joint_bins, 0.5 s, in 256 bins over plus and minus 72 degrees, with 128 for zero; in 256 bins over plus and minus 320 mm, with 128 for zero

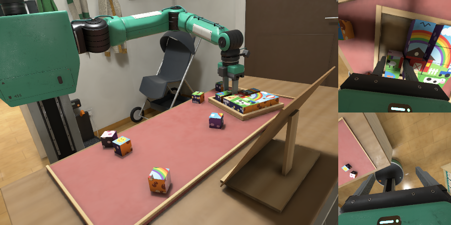R joints 116 45 -90 107 -67 102 -116, 515 -199 330, 0 0 -100, 0 -100 0, 110. L joints 69 100 -82 99 91 -77 84, 387 676 50, -1 0 -100, 100 -9 -1, 46. Torso joints 586. Base. Camera 1077 73 385, -83 38 -41, 46 88 -11

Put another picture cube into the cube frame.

128 128 128 128 128 128 128 255 131 127 136 132 128 117 131 126 128 128 128 128
